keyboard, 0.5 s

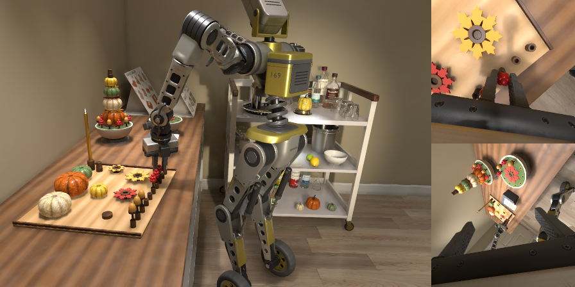R -76 125 1757, -45 65 -62, 65 71 28, 110. L -181 457 985, -9 98 17, 87 0 50, 21. Base. Camera 520, 1 34 94, 100 -4 0

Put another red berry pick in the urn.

L> a1 r53 w5 x2
